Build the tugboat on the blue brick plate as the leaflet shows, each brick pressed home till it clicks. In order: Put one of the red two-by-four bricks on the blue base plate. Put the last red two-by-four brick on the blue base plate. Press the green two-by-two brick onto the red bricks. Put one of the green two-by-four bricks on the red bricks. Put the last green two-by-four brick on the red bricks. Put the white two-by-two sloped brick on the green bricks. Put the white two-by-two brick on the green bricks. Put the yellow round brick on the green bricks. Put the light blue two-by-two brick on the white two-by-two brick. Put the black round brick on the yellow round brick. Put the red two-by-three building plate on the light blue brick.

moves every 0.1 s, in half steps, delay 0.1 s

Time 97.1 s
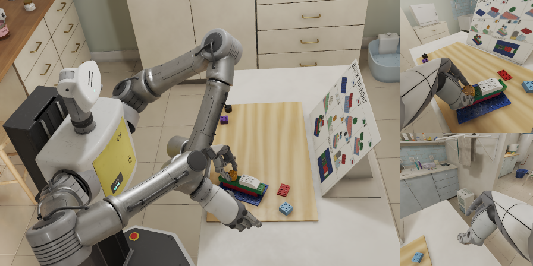C543 R501743428548582531554500416033t513517634i516585635m507547580r489543571e405682374 L490787505540589478453500412015t515473634i517433636m507452568r489453560e489689546

L496502505t505463486
L497508502t505463486
L496514501t505463486
L497518500t505463486
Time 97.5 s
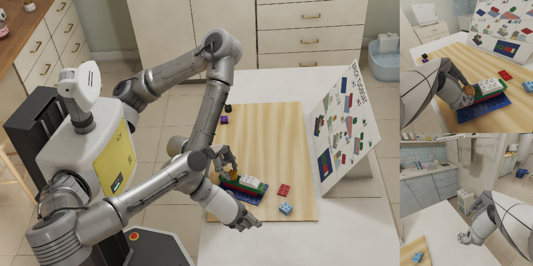C543 R501743428548582531554500416033t513517634i516585635m507547580r489543571e405682374 L490787506540589478453500412015t515473634i517432636m507452568r489453560e489689546

L498518501t505463486
Lt504464486i506536482e503508493
Lt504464486
Lt504464486
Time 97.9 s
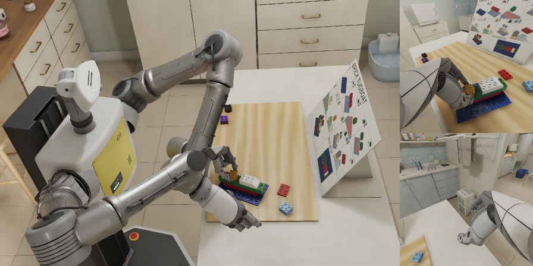C543 R501743428548582531554500416033t513517634i516585635m507547580r489543571e405682374 L490788506541588478453500412014t515472634i518432636m507452568r489453560e489690545

Lt503468489i505533485
L497510502t501485496i502516495
L497504502t500501500i500500501
L498500501i499500500
Li500500499
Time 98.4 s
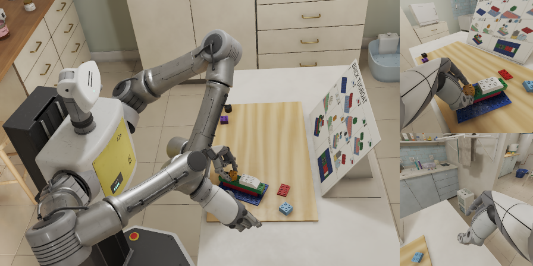C543 R501743428548582531554500416033t513517634i516585635m507547580r489543571e405682374 L490788506541589478453500412015t515473634i518431636m507452568r489453560e489689545

L497496502t500500499i500500499
L497492502t500501500i500499500
L498476501t499504500i500494500m500500502r500501502
L501456502t499507500i500490499m500501506r500502505
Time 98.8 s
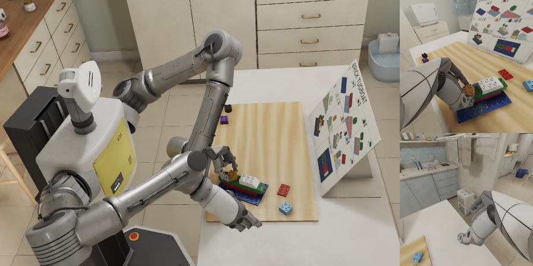C543 R501743428548582531554500416033t513517634i516585635m507547580r489543571e405682374 L489788506540589478453500412019t514475633i517429636m507452568r489453560e489689545

L514450492500504500500t499508500i500489499m500500506r500501506
L533456481499510498500t499506500i499491500m500500507r500501506
L559474465498516497500t499503500m500500506r500501505
L579492453496522495500t500500501i499498500m500501505r500502504e504504516
